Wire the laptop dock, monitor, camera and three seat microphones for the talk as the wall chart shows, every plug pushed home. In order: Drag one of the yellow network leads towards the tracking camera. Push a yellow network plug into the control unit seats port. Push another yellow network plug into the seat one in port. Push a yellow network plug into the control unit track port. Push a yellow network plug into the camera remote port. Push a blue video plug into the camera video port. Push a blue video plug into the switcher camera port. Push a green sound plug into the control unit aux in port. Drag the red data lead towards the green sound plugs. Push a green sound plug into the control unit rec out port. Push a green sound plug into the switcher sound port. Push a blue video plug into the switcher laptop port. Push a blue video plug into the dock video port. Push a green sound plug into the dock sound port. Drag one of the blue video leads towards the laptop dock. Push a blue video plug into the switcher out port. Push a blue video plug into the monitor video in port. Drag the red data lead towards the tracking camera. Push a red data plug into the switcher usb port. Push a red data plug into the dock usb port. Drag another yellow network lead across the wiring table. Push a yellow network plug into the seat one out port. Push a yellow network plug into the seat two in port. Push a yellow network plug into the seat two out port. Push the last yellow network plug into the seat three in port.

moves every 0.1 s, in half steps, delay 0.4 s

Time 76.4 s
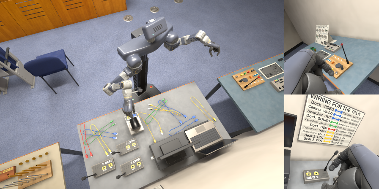C565 R480762328526588461480465408016t515525625i515569626m507544574r490540566l479539559e423785395 L667762471530588464406534505017t515476624i515431625m506456574r490460566l479461559e617785541

B521444423
B521445425
R496498505 B520447428
B518451433
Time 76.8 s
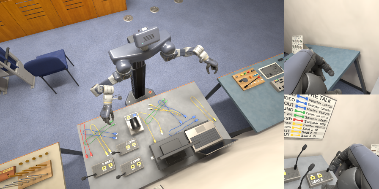C565 R437762318518588457462465414016t515525625i515569626m507544574r490540566l479539559e395785395 L648762420523588459409534523017t515476624i515431625m506456574r490460566l479461559e613785499

B517457441
B515464451
B512471461
B508480472
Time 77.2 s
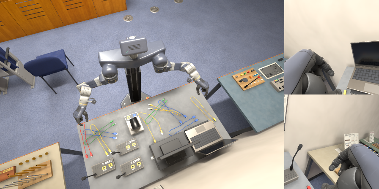C565 R387763317508588454443466425016t515525625i515569626m507544574r490540566l479539559e365785403 L616762369513588455417534543017t515476624i515431625m506456574r490460566l479461559e600785454

B505489484
hold
hold
hold
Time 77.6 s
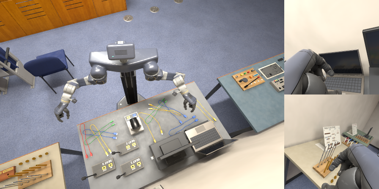C565 R353763324501588453432466435016t515525625i515569626m507544574r490540566l479539559e345785411 L587762339506588454424534556017t515476624i515431625m506456574r490460566l479461559e586785426

hold
hold
hold
hold
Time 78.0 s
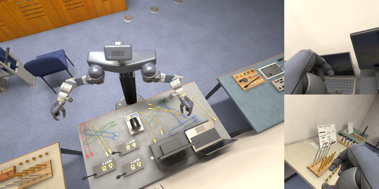C565 R349762326499588453431465437016t515525625i515569626m507544574r490540566l479539559e341785413 L583762335505588453426534558017t515476624i515431625m506456574r490460566l479461559e583785421

hold
hold
hold
L486512497500492502500t500497500i500502500
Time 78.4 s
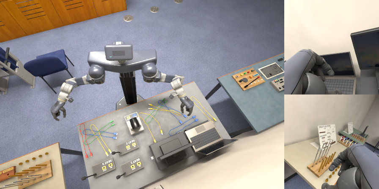C565 R348763325499588453431466437016t515525625i515569626m507544574r490540566l479539559e341785413 L583762334505588453426534558017t515476624i515431625m506456574r490460566l479461559e583785421

L472528495500484506500t501492499i501506499m500500498r500500499l500500499
L460556493500478510500t500499500i500501500m500500501r500500501l501500500
L454582492497474514500m500500501r500500501e477544479
L450600492495470518500r500500501l500500501e467558483
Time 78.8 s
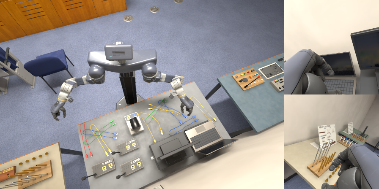C565 R348762325499588453431465437016t515525625i515569626m507544574r490540566l479539559e341785413 L583762334505588453426534558017t515476624i515431625m506456574r490460566l479461559e583785421

L450608494495470518500e456566486
L450612496495470516500t500501500e446572494
L452612498493470516500e438572504
L454614500493470516500e429570515
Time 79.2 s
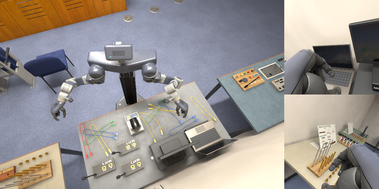C565 R348763325499588453431466437016t515525625i515569626m507544574r490540566l479539559e341785413 L575774332505588454416529545013t515473624i515433625m506457574r490460566l479461559e580791417

L456614500491470514500e427564525
L458614502490472514500e429552531
L460616503490472514500e437540534
L460618503490474512500e461522525
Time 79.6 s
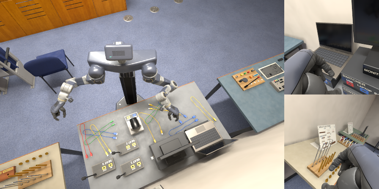C565 R348762325499588453431466437016t515525625i515569626m507544574r490540566l479539559e341785413 L564798331505587451405519524015t515474624i515432625m506457574r490460566l478461560e569806416

L462618503490474510500e492504508
L468614503490476510500e508496492
L474608501490478510500e496502488
L484586499492484508500
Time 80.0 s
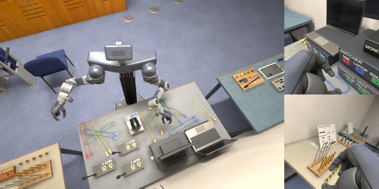C565 R348763325499588453431466437016t515525625i515569626m507544574r490540566l479539559e341785413 L555823331507584446400509501015t515474624i515432625m506457574r490460566l478461560e553818422

L490558496496490504500
L498528498
hold
hold
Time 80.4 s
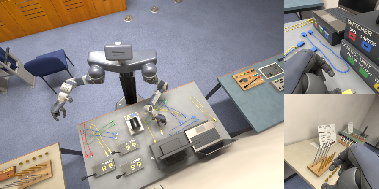C565 R348763325499588453431466437016t515525625i515569626m507544574r490540566l479539559e341785413 L548848330512580441402502482015t515474624i515432625m506457574r490460566l478461560e552819423

hold
hold
hold
L502498502
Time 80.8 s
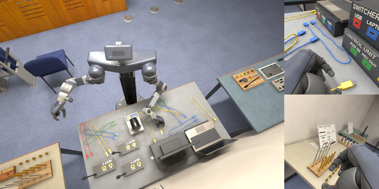C565 R348763325499588453431466437016t515525625i515569626m507544574r490540566l479539559e341785413 L546856329514579440402500478015t515474624i515432625m506457574r490460566l478461560e549820422

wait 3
L505518486
L507536474
L507540474
L507532478
L505526482
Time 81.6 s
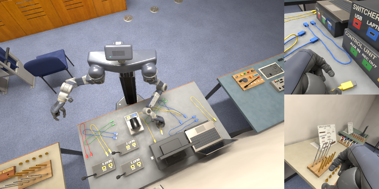C565 R348763325499588453431466437016t515525625i515569626m507544574r490540566l479539559e341785413 L547856329514579440402500478015t515474624i515432625m506457574r490460566l478461560e550820422

L504520488
L502510494
hold
hold
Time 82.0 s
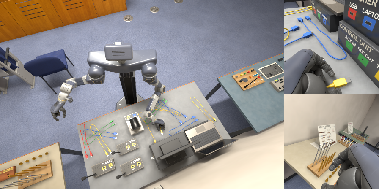C565 R348763325499588453431466437016t515525625i515569626m507544574r490540566l479539559e341785413 L548864323514579440402500478015t515474624i515432625m506457574r490460566l478461560e545822419

hold
Lt500495500i500504500
hold
Li500504500
Lt500496500i500504500
Lt500496500i500504500
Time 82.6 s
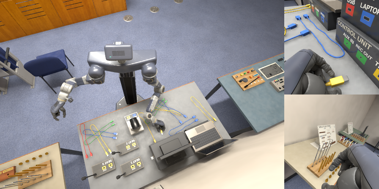C565 R348763325499588453431466437016t515525625i515569626m507544574r490540566l479539559e341785413 L548866322514579440402500478015t515474624i515432625m506457574r490460566l478461560e544823418

Lt500496500i500505500
Lt500496500i501505500
Lt500496499i501505499r500500499
Lt501487495i502513495m500500497r500500497l501500498
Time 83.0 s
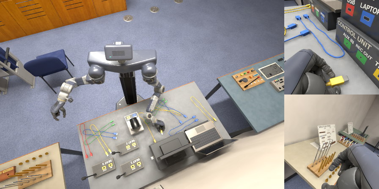C565 R348763325499588453431466437016t515525625i515569626m507544574r490540566l479539559e341785413 L548866322514579440402500478008t515469624i515436625m507457574r490460566l478461560e544823418

Lt502478491i503521490
Lt503476490i504522490m500500497r500500497l501500497
Li504522491m500500497r500500497l501500497
Li504522491m500500497r500500497
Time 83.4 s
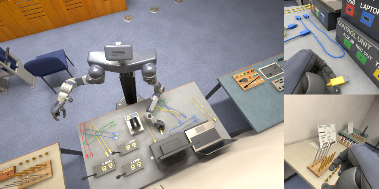C565 R348763325499588453431466437016t515525625i515569626m507544574r490540566l479539559e341785413 L548866322514579440402500478004t515467625i516439626m506456574r490460566l478461560e544823418

Li501523490m500500497r500500497l500500498
Lt504478492m500500497r500500497l500500498
hold
Lt506479492m500500497r500499497l500499498
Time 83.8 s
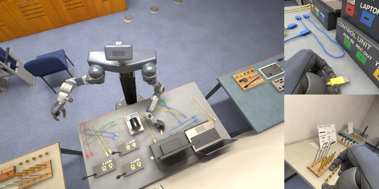C565 R348763325499588453431466437016t515525625i515569626m507544574r490540566l479539559e341785413 L548866322514579440402500478001t515465623i519440625m507456570r490460562l479461556e544823418

L502488500
L506464496500506500500t507479491m500500497l500499498
L504434492500514500500
L498408492498522500500t507478491i499524489m500499498r499499499l500499499
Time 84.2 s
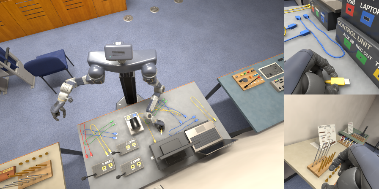C565 R348763325499588453431466437016t515525625i515569626m507544574r490540566l479539559e341785413 L548866322514579440402500478001t513464623i521440625m507456567r490460559l479461554e544823418

L486392490498528498500
L472388487498532494500e535482483
L457390482498536492500t507478491r500498499l500499499e531484469
L443398478500540492500e524484457
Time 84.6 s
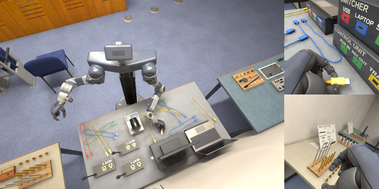C565 R348763325499588453431466437016t515525625i515569626m507544574r490540566l479539559e341785413 L548859320511579440401500483001t514464623i521440625m507456564r490459557l479460552e546822418

L431410473502544490500e522482443
L423424465504548488500e523476427
L423440457510550486500e523468411
L428458453519548481500e520456395
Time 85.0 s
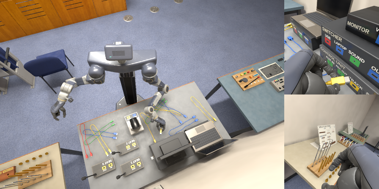C565 R348763326499588453431466437016t515525625i515569626m507544574r490540566l479539559e341785413 L542835317499578438400504506002t517465624i519440625m507455563r490458556l478459551e554818415

L434474450523546475500e512448390
L438484448525544473500e504442394
L442492446523542471500e495440404
L448498444521544469500
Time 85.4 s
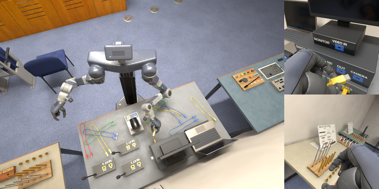C565 R348763325499588453431466437016t515525625i515569626m507544574r490540566l479539559e341785413 L525818310485582445409511541002t520465624i519440625m507455563r490457556l478458551e558813400

L452504442519544469500
L456510440517544469500
L460514439515544467500
L462518439511544466500e476452449
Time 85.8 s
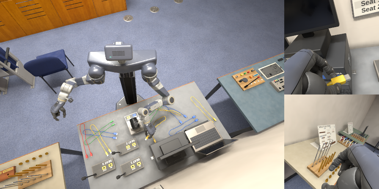C565 R348763325499588453431466437016t515525625i515569626m507544574r490540566l479539559e341785413 L512815299488593466431517570002t520465624i519440625m507455563r490457556l478458551e559801376

L466520439507546466500t501478491e476456457
L470524437503546466500e473466465
L472528437499548468500e473474471
L476530437497548468500e475478475
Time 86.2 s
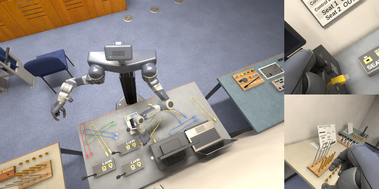C565 R348763325499588453431466437016t515525625i515569626m507544574r490540566l479539559e341785413 L502817286504598482463518591002t520465624i519440625m507455563r490457556l478458551e555790362

L480532437493548468500e477484481
L484534439489548470500e479490485
L488536442485548471500
L494538444483550473500
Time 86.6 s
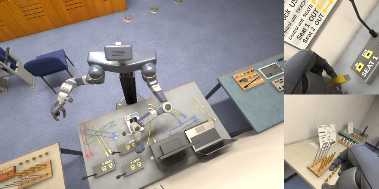C565 R348763325499588453431466437016t515525625i515569626m507544574r490540566l479539559e341785413 L495822272522596481501519598002t519465624i519440625m507455563r490457556l478458551e549781353

L498544450479550475500
L504548456475548477500
L507552468473546479500
L512554486473544481500
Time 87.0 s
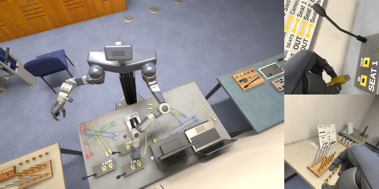C565 R348763325499588453431466437016t515525625i515569626m507544574r490540566l479539559e341785413 L490828257535587465540520590002t519465624i519440625m507455563r490457556l478458551e543778349

L516558509475538483500
L519552529480526489500
L517536531488514494500
L509514516494506498500
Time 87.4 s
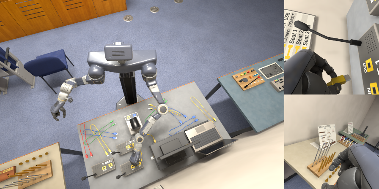C565 R348763325499588453431466437016t515525625i515569626m507544574r490540566l479539559e341785413 L490837245532572439572523566002t519465624i519440625m507455563r490457556l478458551e542783350

hold
hold
hold
L500498502502504490500
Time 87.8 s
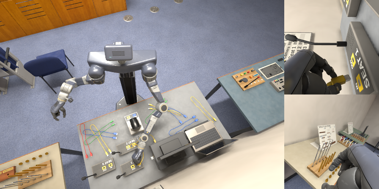C565 R348763325499588453431466437016t515525625i515569626m507544574r490540566l479539559e341785413 L492847248524560424585524546002t519465624i519440625m507455563r490457556l478458551e543799361

L500498504507508480500
L502498502507510476500
L502502502509510476500
L502502502509510478500
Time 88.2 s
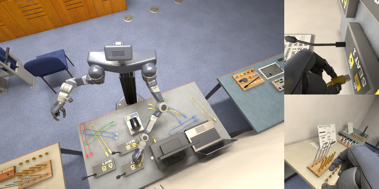C565 R348763325499588453431466437016t515525625i515569626m507544574r490540566l479539559e341785413 L492847248524559423586524545002t519465624i519440625m507455563r490457556l478458551e543800362

L504500500507508480500
L504500502502504488500
L502498502
hold
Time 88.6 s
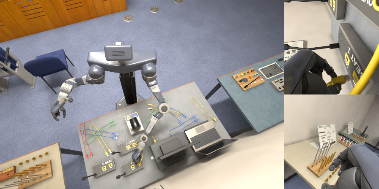C565 R348763325499588453431466437016t515525625i515569626m507544574r490540566l479539559e341785413 L492848249529559424592505539002t519465624i519440625m507455563r490457556l478458551e545782352

L502498502502500500500
hold
hold
hold
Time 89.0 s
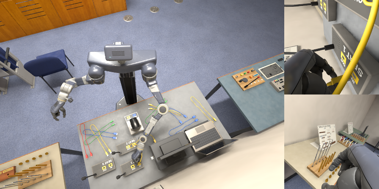C565 R348763325499588453431466437016t515525625i515569626m507544574r490540566l479539559e341785413 L492848248531558425593498536002t519465624i519440625m507455563r490457556l478458551e543778349

hold
L498474504498488500500
L496450506498474500500
L500434512500462498500e481436475
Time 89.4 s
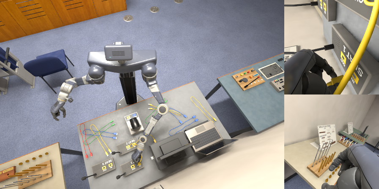C565 R348763325499588453431466437016t515525625i515569626m507544574r490540566l479539559e341785413 L492848248531559425593497536002t519465624i519440625m507455563r490457556l478458551e543777349

L507430518502454498500e477436477
L517428523504448504500e477448481
L523432525508444510500
L527440529509444514500
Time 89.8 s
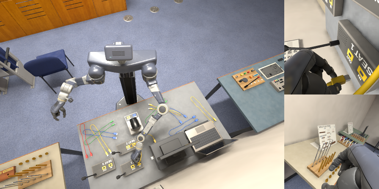C565 R348763325499588453431466437016t515525625i515569626m507544574r490540566l479539559e341785413 L493839249543558431586497552002t519465624i519440625m507455563r490457556l478458551e542769346

L529446533509444518500
L529452535507446520500e492478496
L529458539505446524500
L529464541501448526500
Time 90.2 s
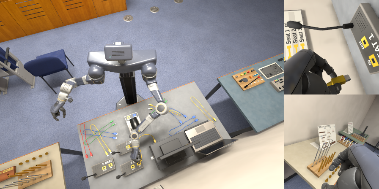C565 R348763325499588453431466437016t515525625i515569626m507544574r490540566l479539559e341785413 L497826254561563452563498578002t519465624i519440625m507455563r490457556l478458551e539761344

L532470545499450528500
L534476549497452532500
L534484551495452534500e534500513
L534492555491454534500
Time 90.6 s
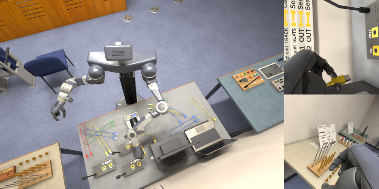C565 R348763325499588453431466437016t515525625i515569626m507544574r490540566l479539559e341785413 L503817263563575481527502596002t519465624i519440625m507455563r490457556l478458551e539756343

L534496559489456536500
L536506565489458538500
L538516569487460540500t500478492
L541526574482464541500e574542563
